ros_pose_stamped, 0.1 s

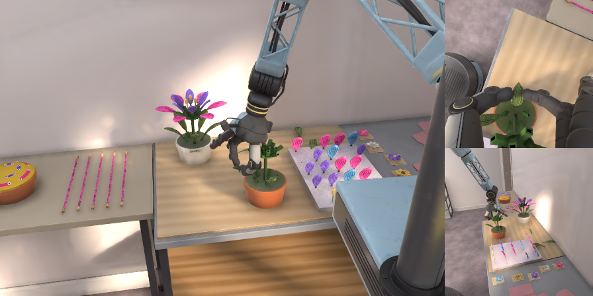R 645 349 151, -6 29 -96, 94 35 4, 16, tips 0 -22 158, 30 119 162, 0 17 160, -30 120 161. Camera -433 467 864, 86 -6 -51, -9 -100 -3
pose: {position: {x: 0.6448, y: 0.3486, z: 0.1510}, orientation: {x: -0.562, y: -0.814, z: -0.102, w: 0.109}}
gripper: {position: 0.0157}
thumb: {thumb_x: 0.0000, thumb_y: -0.0224, thumb_z: 0.1579}
index: {index_x: 0.0303, index_y: 0.1194, index_z: 0.1617}
middle: {middle_x: 0.0000, middle_y: 0.0166, middle_z: 0.1602}
ring: {ring_x: -0.0303, ring_y: 0.1200, ring_z: 0.1613}

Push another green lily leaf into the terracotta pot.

pose: {position: {x: 0.6455, y: 0.3469, z: 0.1478}, orientation: {x: -0.562, y: -0.814, z: -0.102, w: 0.108}}
gripper: {position: 0.0123}
thumb: {thumb_x: 0.0000, thumb_y: -0.0210, thumb_z: 0.1573}
index: {index_x: 0.0303, index_y: 0.1198, index_z: 0.1619}
middle: {middle_x: 0.0000, middle_y: 0.0147, middle_z: 0.1588}
ring: {ring_x: -0.0303, ring_y: 0.1204, ring_z: 0.1610}
